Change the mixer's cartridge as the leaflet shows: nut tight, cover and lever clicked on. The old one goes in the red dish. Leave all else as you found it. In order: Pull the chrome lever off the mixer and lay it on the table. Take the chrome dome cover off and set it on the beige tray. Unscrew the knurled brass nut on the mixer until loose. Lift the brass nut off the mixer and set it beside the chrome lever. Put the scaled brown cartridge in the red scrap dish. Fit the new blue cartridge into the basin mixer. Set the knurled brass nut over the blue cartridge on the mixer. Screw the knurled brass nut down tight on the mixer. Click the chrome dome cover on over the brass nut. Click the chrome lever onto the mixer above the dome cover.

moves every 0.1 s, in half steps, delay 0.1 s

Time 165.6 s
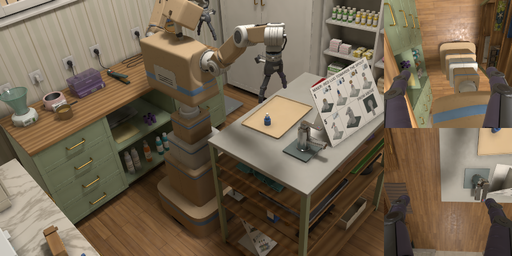C535 R565695577498600498575503566126t500425646i500574647e542656633 L499719802500600500567500426126t500575646i500426647e444650815

B545501505
B542501505
B539501504
B537501504
B533501504
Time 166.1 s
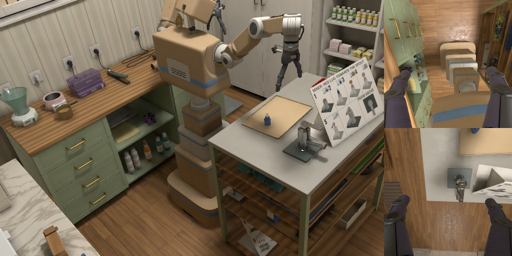C535 R583695595498600498574503567126t500425646i500574647e561657651 L514719818500600500568500427126t500575646i500426647e459650831

B530501503
B525501503
B521501502
B518501502
B514501502
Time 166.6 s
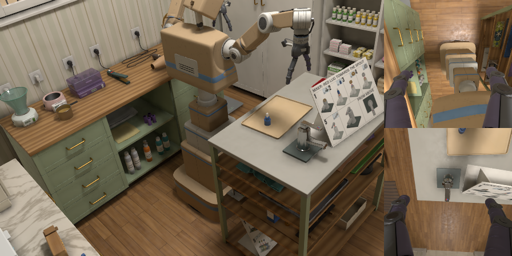C535 R595695606498600498573503568126t500425646i500574647e573657663 L523719829500600500569500428126t500575646i500426647e469650842

B509500501
B505500500
hold
hold
hold
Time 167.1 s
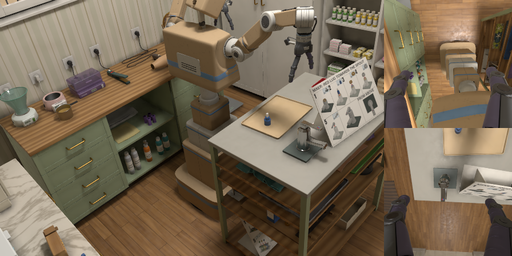C535 R598695609498600498573503568126t500425646i500574647e576657666 L525719831500600500569500428126t500575646i500426647e471650845

hold
hold
R498518492t500512500i500488500
R500540484
R503562470501500498500t500511499i500489499
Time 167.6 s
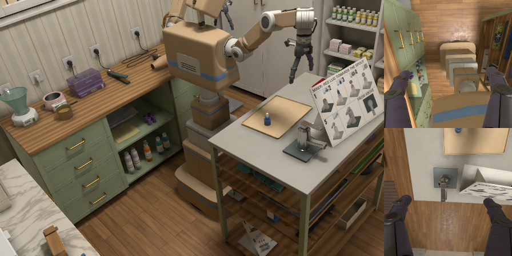C535 R598698608498600498573503569118t500432647i500567647e576657666 L525719832500600500569500428126t500575646i500426647e472650845

R504576462t500507499i500490499
R504586462501500498500t500506500i500489500
R503590470t500506500i500488500
R503592477500500498500t500506500i500488500
R500592484t500507500i500488500
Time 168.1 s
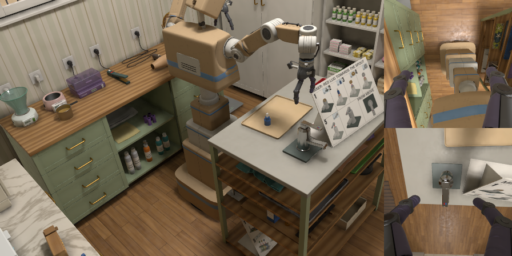C535 R600721599499600500573500569088t500445646i500550647e575664658 L525719831500600500569500428126t500575646i500426647e472650845

R499584488t500508500i500488500
R498570492t500508500i500488500
R499556494t500508500i500488500
R499542496t500508500i500495500
R498522499t500508500i500495500
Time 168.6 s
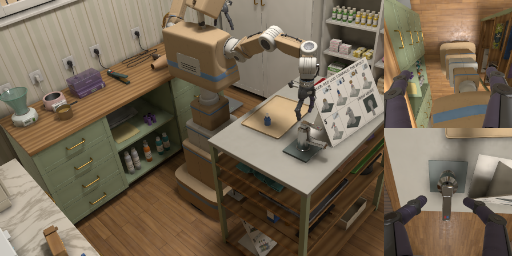C535 R601741596500600500573500569059t500457646i500532647e572671651 L525719832500600500569500428126t500575646i500426647e471650845

Rt500512500i500496500
Rt500504500i500499500
Rt500511498i500481495
Rt500505500i500499500
Rt500516497i500480494
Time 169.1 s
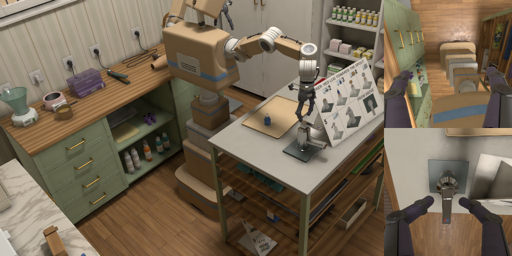C535 R601743596500600500573500569035t500470645i500522645e572672650 L525719832500600500569500428126t500575646i500426647e472650845

R496500501t500500501i500508502
R496510501
R496522499500500498500i500512503
R494532499
R494532499
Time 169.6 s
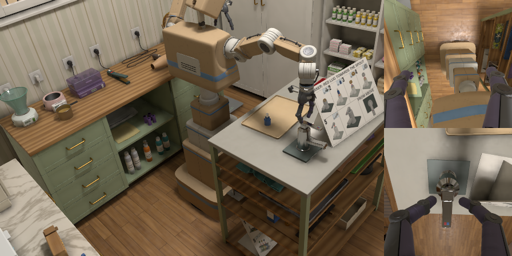C535 R601747596500600500573500569038t500472646i500527647e571673649 L525719832500600500569500428126t500575646i500426647e472650845

R496526501
R498518500
R498512500
R496506501
hold
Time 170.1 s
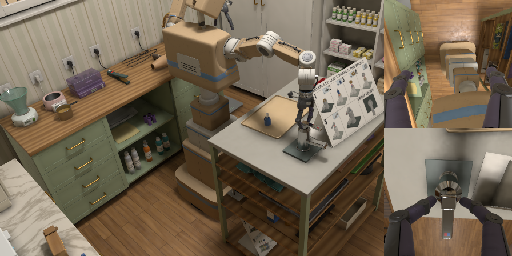C535 R600753596501600500573500568039t500472646i500528647e569676647 L525719832500600500569500428126t500575646i500426647e472650845

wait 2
Rt500505500i500495500
hold
Rt500505500i500495500
Rt500505500i500495500
Rt500505500i500495500
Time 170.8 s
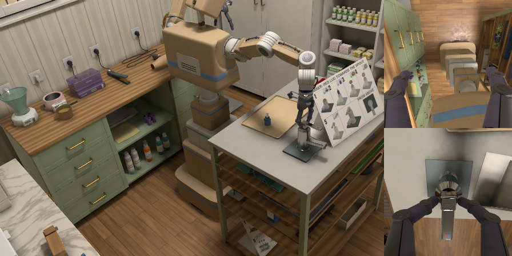C535 R600753596501600500573500568031t500476646i500524647e569676646 L525719832500600500569500428126t500575646i500426647e472650845

Rt500505500i500495500
Rt500505500i500499500
Rt500509497i500486495
Rt500525487i500463479
Rt500538475i500447459
Rt500540471i500445453
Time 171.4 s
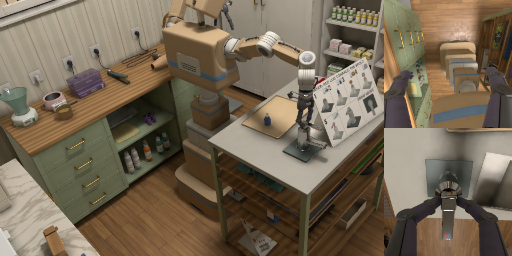C535 R600753596501600500573500568021t500482646i500520647e569676646 L525719832500600500569500428126t500575646i500426647e472650845

R499494502t500540471i500444453
R499492502
R499488502
R499486502
R499486502
R499486502
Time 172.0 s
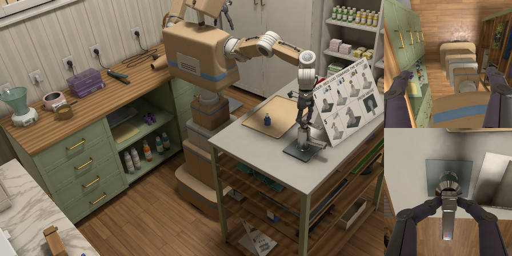C535 R600752596500600499573500568018t500484645i500519646e569675647 L525719832500600500569500428126t500575646i500426647e471650845

R498486500
R496488501
R497492503
hold
hold
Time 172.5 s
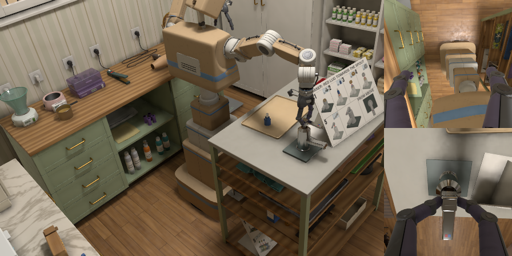C535 R600750596500600499573500569018t500484645i500519646e569674647 L525719832500600500569500428126t500575646i500426647e472650845

R490478500502514501500
R479466497505532503500
R455482492509554504500t500538473i500444453
R433510487511568504500
R422534481513576503500
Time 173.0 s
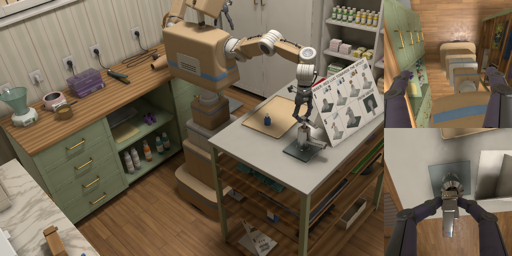C535 R596747595499600503586499551018t500485644i500519646e571676647 L525719832500600500569500428126t500575646i500426647e472650845

R422550483513572503500
R427564486513566501500
R429572488510564500500
R438580490510558498500
R451584491508550498500
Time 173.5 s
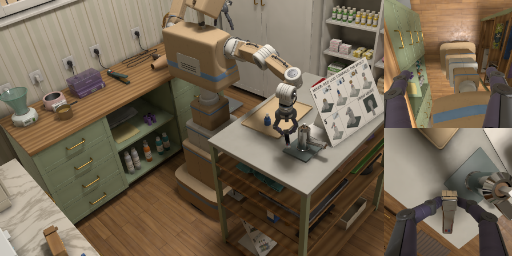C535 R577762591504599515599498487018t500485644i500519646e562689639 L525719832500600500569500428126t500575646i500426647e472650845

R466582494506538499500
R479574497504528499500
R490558500500518500500
R496542501500508500500
R498528500
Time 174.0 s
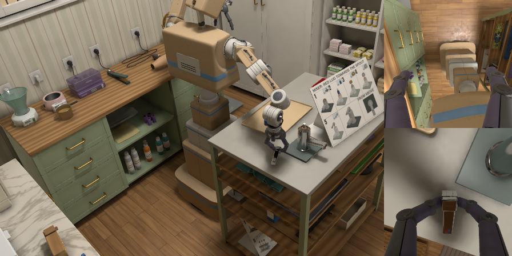C535 R569783589512598519589498455018t500485644i500519646e555703635 L525719831500600500569500428126t500575646i500426647e472650845

R498516500
R498506500498500500500
hold
hold
hold
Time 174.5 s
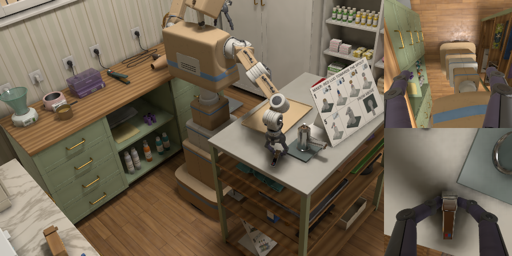C535 R569787589512598518589498454018t500485644i500519646e555706635 L525719832500600500569500428126t500575646i500426647e472650845

Rt500522489i500465482
Rt500501500i500499500
Rt500498500i500502500
R497496503t500496500i500503500
R499482502t500489500i500509500
R499462502500502500500t500474501i500523500
R505442505498512500500t500479501i500519500
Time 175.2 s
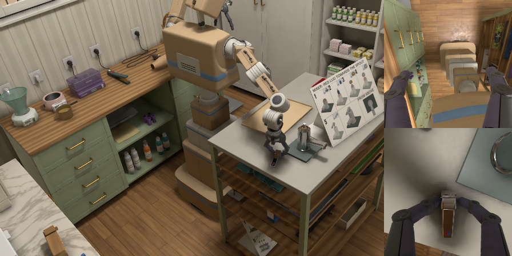C535 R569786589512598518589498454029t500478645i500524646e554705635 L525719831500600500569500428126t500575646i500426647e472650845

R516428509495522503500i500512500e495448505
R530420514493530506500e485432507
R543418517494534508500e489426513
R555420516494538508500e504434518
R561424517492538508500e521442522
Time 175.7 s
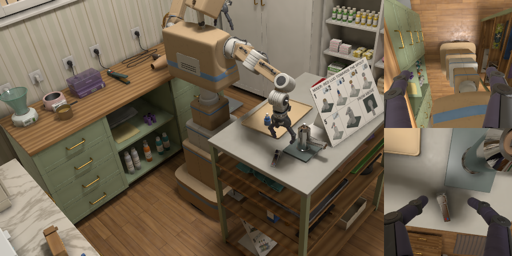C535 R577766591510599509575499434068t500458646i500542647e552690636 L525719831500600500569500428126t500575646i500426647e472650845

R563432516494538508500e539450526
R563438516494538508500e554458529
R561450515496534507500e562472529
R554464512497530505500
R545482510497524505500
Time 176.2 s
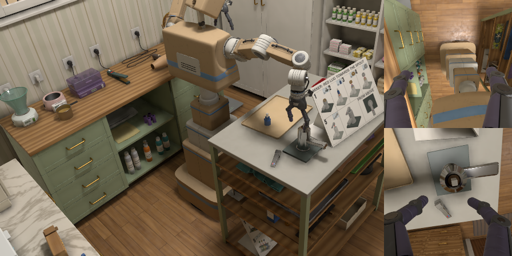C535 R594750595503600501549500413068t500458646i500542647e563677643 L525719832500600500569500428126t500575646i500426647e472650845

R535494508499518504500e543508517
R518498506499510502500
hold
hold
hold
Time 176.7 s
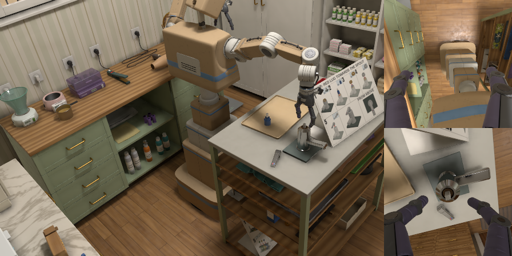C535 R601749596500600499539499408068t500458646i500542647e572677647 L525719832500600500569500428126t500575646i500426647e471650845

R496516501
R496534501
R496540501502500500500
R496538501
R498534500
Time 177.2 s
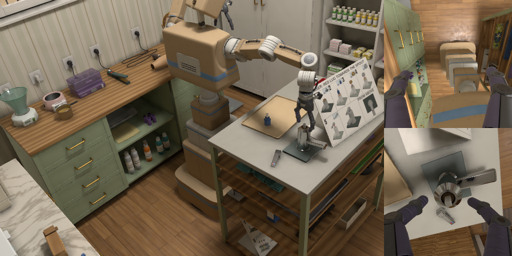C535 R600756596500600500539500408068t500458646i500542647e570680645 L525719832500600500569500428126t500575646i500426647e472650845

R498526500
R496516501
R496508501
hold
hold
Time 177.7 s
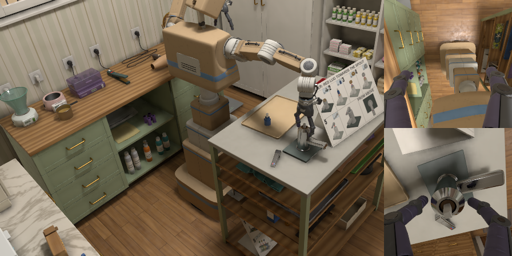C535 R600762596500600500539500408068t500458646i500542647e569684643 L525719832500600500569500428126t500575646i500426647e472650845

hold
Rt500505500i500495500
hold
Rt500505500i500495500
Rt500505500i500495500
Rt500505500i500495500
Rt500505500i500495500
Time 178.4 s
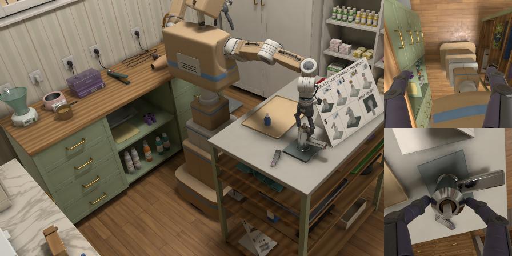C535 R600762596500600500539500408056t500463646i500537647e569684643 L525719832500600500569500428126t500575646i500426647e472650845

Rt500499500i500495500
Rt500508499i500487498
Rt500527492i500462486
Rt500543480i500444467
Rt500547476i500440460
R496494501t500547475i500439459
R496490501t500546476
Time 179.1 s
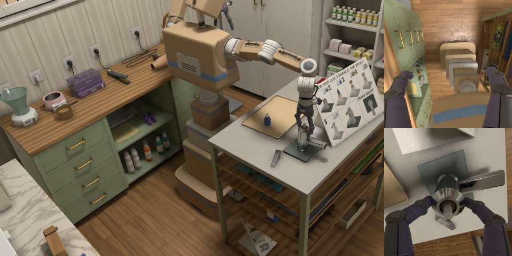C535 R600762596500600500539500408047t500468645i500532646e569684643 L525719832500600500569500428126t500575646i500426647e472650845

R496488501
R496486501
R498488500
R499488502
R497488503
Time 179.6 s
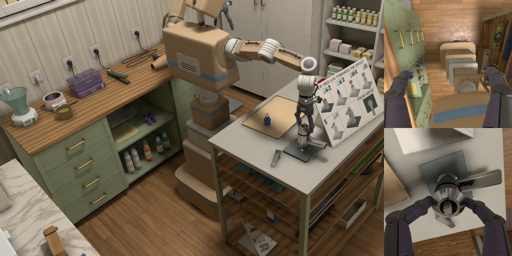C535 R600760596500600500539500408047t500469645i500532646e570683643 L525719832500600500569500428126t500575646i500426647e471650845

R496490501
hold
hold
hold
Re495488503
Re489476507
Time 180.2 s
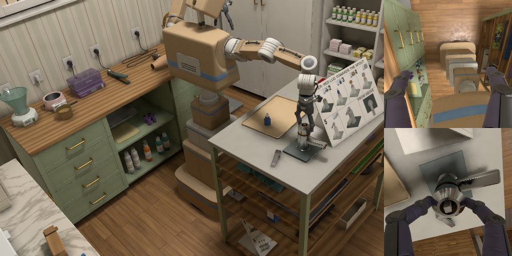C535 R600759596500600500539500408047t500469645i500532646e570682644 L525719832500600500569500428126t500575646i500426647e472650845

Re492472510
Re493468514
Re497474513
R498496500500500498500e500482510
Re502484510
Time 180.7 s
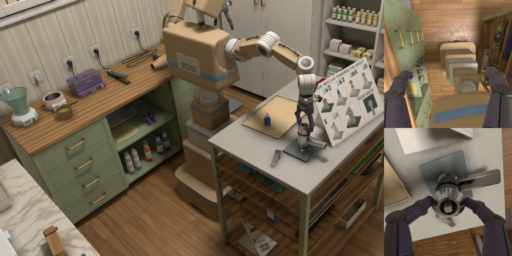C535 R600759596500600500539500408047t500469645i500532646e568675647 L525719832500600500569500428126t500575646i500426647e472650845

R496488499
R496466501e504478516
R493444506500496498500
R483426514500484500500
R470428531500468500500
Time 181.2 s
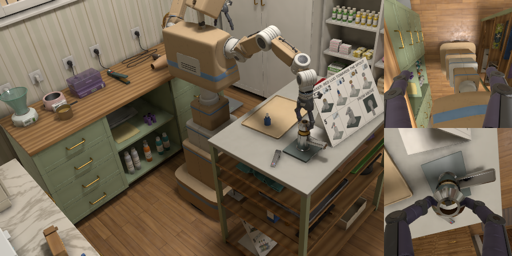C535 R600753597500600500540500408047t500469645i500532646e568668651 L525719831500600500569500428126t500575646i500426647e472650845

R452452558500454500500
R451480563500454500500e471438552
R466494547500466500500e518462553
R479498536502480500500e544480547
R485498532504486499500e532488532
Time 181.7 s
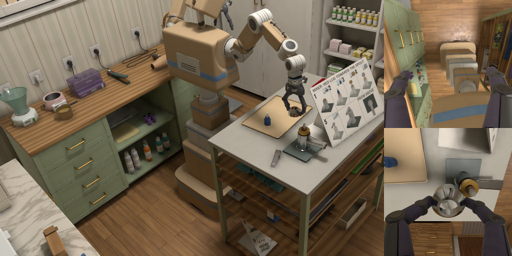C535 R591743608500600498567499426047t500469645i500532646e564653663 L524719832500600500569500428126t500575646i500426647e472650845

R485500526502486500500e515492521
R483500524502486500500e517494521
R484498526502486500500e523498521
R486498528502484500500e526498525
R485508551500474500500e542500542
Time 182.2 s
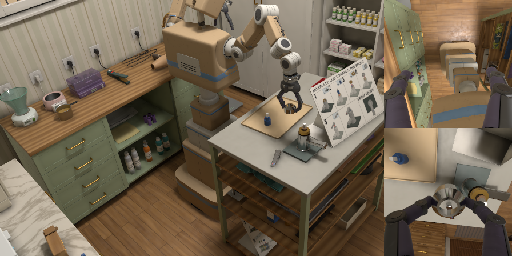C535 R587743616500600499577500437047t500469645i500532646e571650671 L525719832500600500569500428126t500575646i500426647e472650845

R479518579500460500500e566506565
R483526596500450498500e579518576
R492532600501450498500e580530572
R502542598502450500500e577542566
R510550588502454501500e572552561
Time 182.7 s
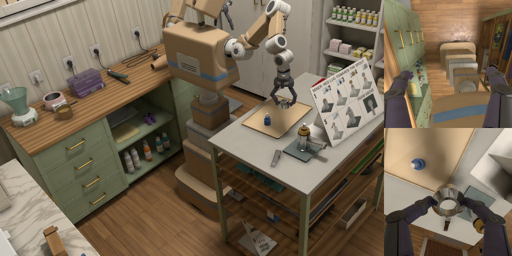C535 R584749637501600499595499469047t500469645i500532646e588653688 L525719832500600500569500428126t500575646i500426647e472650845

R516558580502456500500e566560555
R521566575502458500500e561566552
R524574566502460500500e551564542
R523580554502464500500e533548525
R517578537500472498500e512522499
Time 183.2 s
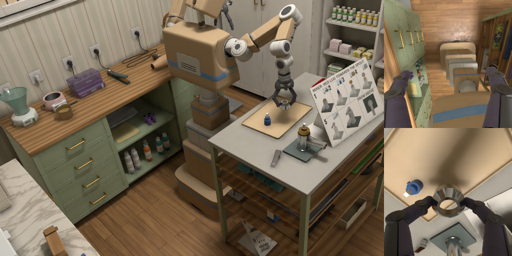C535 R590767658501600499600500509047t500469645i500532646e605670703 L525719832500600500569500428126t500575646i500426647e472650845

R509570522500480498500e503508477
R505556511500488500500e499504467
R501544504500492500500e499504467
R500530502e498504472
R498518500e497502480
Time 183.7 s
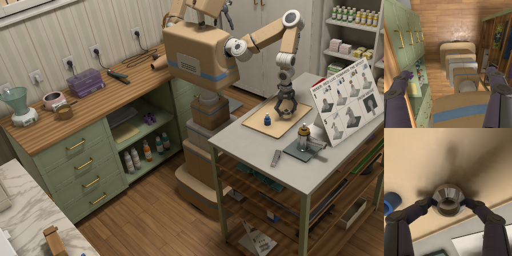C535 R593785664501600500597499526047t500469645i500532646e606674697 L525719831500600500569500428126t500575646i500426647e471650845

hold
R496500501
hold
hold
Rt500529490i500456482
Rt500505499i500491499
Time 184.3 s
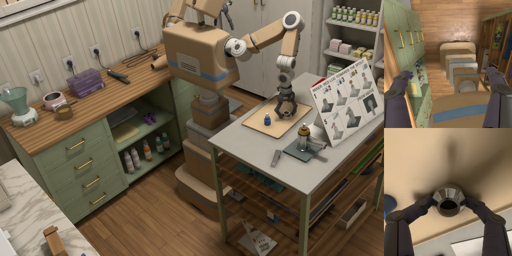C535 R593787664501600499596499527048t500468645i500533646e606673695 L525719832500600500569500428126t500575646i500426647e472650845

R498500499t500498500i500501500
R498496499t500497500i500503500
R498480500t500494500i500506500
R493460497t500493501i500506500
R472446484500502500500
R449442467500504500500t500498501i500502500
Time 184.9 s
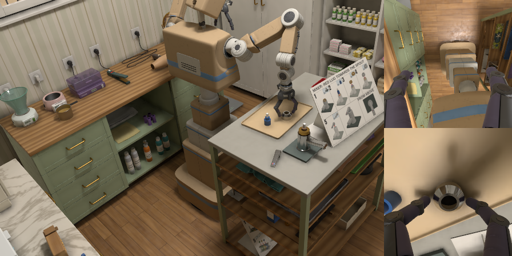C535 R593782663501600499596499527062t500460645i500539646e604670696 L525719832500600500569500428126t500575646i500426647e472650845

R435448449500504500500e477478464
R431454434500504500500e478488450
R437458422500506502500e476494442
R450458415500506502500e474498442
R466458407500506502500
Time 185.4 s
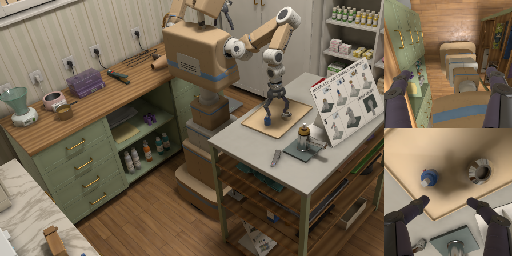C535 R578771649501600500597499523064t500460646i500540646e598665686 L525719831500600500569500428126t500575646i500426647e472650845

R486458403500506500500
R511460403498504500500
R529462405498504500500
R547464411498506500500
R557466417
